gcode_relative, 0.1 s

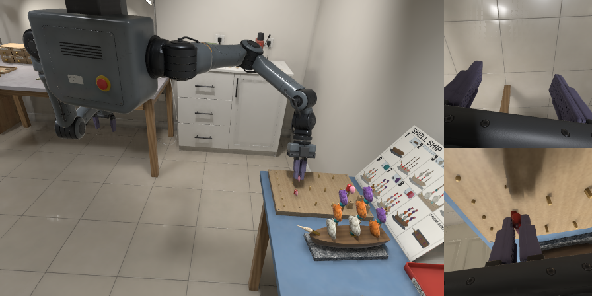R 115 -685 839, -41 -9 -91, 22 -98 0, 11. L 415 370 711, 0 0 -100, 0 100 0, 94. Base. Camera -758 -571 1430, 84 18 -51, 25 -97 6

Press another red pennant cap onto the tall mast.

T1 G91 G1 X-14.3 Y-9.9 Z13.6 A0.0 B0.0 C0.0 S0.2
